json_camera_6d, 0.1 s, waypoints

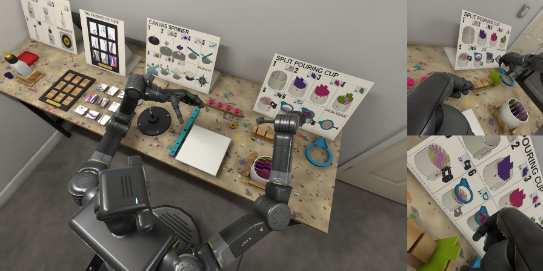R 385 -30 876, 38 51 77, 39 -85 37, 26, tips 15 18 124, 15 75 125, 6 43 74, -10 40 66, -21 39 59. L -45 -90 770, 63 77 10, -66 60 -45, 96, tips 15 12 123, 21 -106 124, 4 -106 125, -13 -107 122, -28 -104 102. Camera 899, -2 -47 -88
{"right": {"position": [0.385, -0.030, 0.876], "rotation": [-0.838, -0.157, 0.523, 0.388, -0.845, 0.368], "gripper": 0.026, "thumb": [0.015, 0.018, 0.124], "index": [0.015, 0.075, 0.125], "middle": [0.006, 0.043, 0.074], "ring": [-0.010, 0.040, 0.066], "little": [-0.021, 0.039, 0.059]}, "left": {"position": [-0.045, -0.090, 0.770], "rotation": [0.409, -0.215, -0.887, -0.665, 0.596, -0.451], "gripper": 0.096, "thumb": [0.015, 0.012, 0.123], "index": [0.021, -0.106, 0.124], "middle": [0.004, -0.106, 0.125], "ring": [-0.013, -0.107, 0.122], "little": [-0.028, -0.104, 0.102]}}

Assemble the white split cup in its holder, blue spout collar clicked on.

{"right": {"position": [0.386, -0.027, 0.884], "rotation": [-0.830, -0.169, 0.531, 0.405, -0.838, 0.365], "gripper": 0.026, "thumb": [0.015, 0.019, 0.124], "index": [0.015, 0.074, 0.125], "middle": [0.006, 0.043, 0.074], "ring": [-0.010, 0.040, 0.066], "little": [-0.021, 0.039, 0.059]}, "left": {"position": [-0.045, -0.090, 0.769], "rotation": [0.409, -0.215, -0.887, -0.664, 0.596, -0.451], "gripper": 0.096, "thumb": [0.015, 0.012, 0.123], "index": [0.021, -0.106, 0.124], "middle": [0.004, -0.106, 0.125], "ring": [-0.013, -0.107, 0.122], "little": [-0.028, -0.104, 0.102]}}
